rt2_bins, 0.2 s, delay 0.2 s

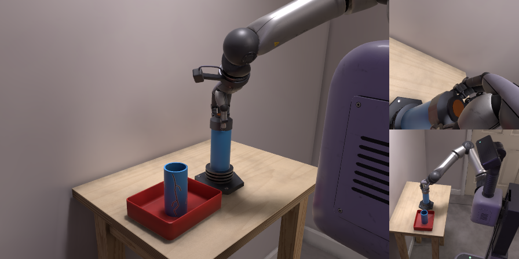R 488 -141 160, -1 0 -100, 88 -47 -1, 46, tips 13 9 104, 18 68 105, 3 68 105, -11 62 102. Base. Camera -56 356 380, 75 -58 -31, -61 -79 1

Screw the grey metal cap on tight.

0 128 127 127 129 128 40 154 128 128 128 128 128 128 128 128 128 128 128 128 128 128 128
